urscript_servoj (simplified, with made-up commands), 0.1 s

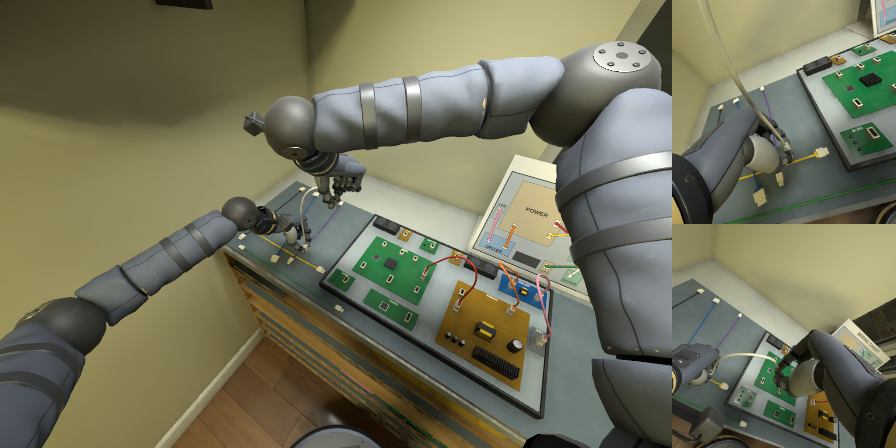R joints 112 15 -103 100 79 -101 122, 528 -50 290, 1 -1 -100, 75 -66 1, 1, tips 15 36 124, 16 59 127, 6 45 63, -10 43 56, -22 42 51. L joints 56 29 -65 85 66 -53 19, 586 28 80, -16 -25 -95, -83 56 -1, 1, tips 15 -36 124, 16 -59 125, 7 -44 67, -10 -40 59, -21 -39 53. Torso joints 792. Base. Camera 131 -9 625, 70 -8 -71, -11 -99 0
right: servoj([1.9579, 0.2601, -1.7935, 1.7482, 1.3706, -1.7554, 2.1273])
right: rq_move(252)
right: set_thumb([0.015, 0.036, 0.124])
right: set_index([0.016, 0.059, 0.127])
right: set_middle([0.006, 0.045, 0.063])
right: set_ring([-0.010, 0.043, 0.056])
right: set_little([-0.022, 0.042, 0.051])
left: servoj([0.9773, 0.5081, -1.1431, 1.4887, 1.1447, -0.9175, 0.3333])
left: rq_move(253)
left: set_thumb([0.015, -0.036, 0.124])
left: set_index([0.016, -0.059, 0.125])
left: set_middle([0.007, -0.044, 0.067])
left: set_ring([-0.010, -0.040, 0.059])
left: set_little([-0.021, -0.039, 0.053])
set_torso([0.792])
set_base([0.000, 0.000, 0.0000])

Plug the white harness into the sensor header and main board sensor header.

right: rq_move(255)
right: set_thumb([0.016, 0.045, 0.121])
right: set_index([0.017, 0.049, 0.124])
right: set_middle([0.006, 0.044, 0.065])
right: set_ring([-0.010, 0.042, 0.057])
right: set_little([-0.021, 0.041, 0.051])
left: servoj([1.0065, 0.5133, -1.1291, 1.5165, 1.1551, -0.9586, 0.3561])
left: rq_move(255)
left: set_thumb([0.016, -0.047, 0.121])
left: set_index([0.018, -0.048, 0.121])
left: set_middle([0.007, -0.044, 0.064])
left: set_ring([-0.010, -0.041, 0.057])
left: set_little([-0.021, -0.040, 0.051])
